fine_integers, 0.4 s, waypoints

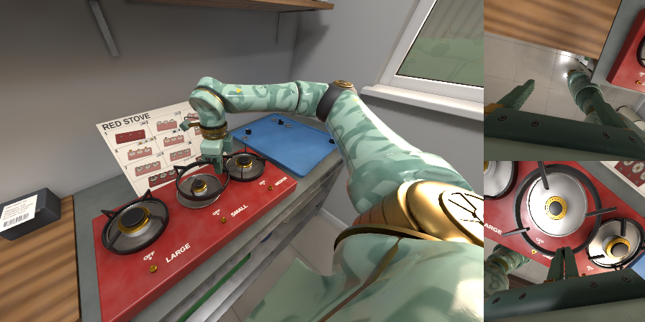R 454 -238 184, 0 0 -100, 68 -73 0, 5. L 357 354 283, 0 0 -100, 0 -100 0, 110. Base. Head -41 40. Camera 133 -55 519, 58 -50 -64, -65 -76 0
45360,-23810,18412,-29201,-11550,74,452,35735,35396,28332,31414,13,-6,11000,0,0,0,-7086,6970

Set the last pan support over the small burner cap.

46542,-22542,17095,-29164,-11539,-35,0,35713,35403,28332,31412,14,2,11000,2,0,0,-7082,6970
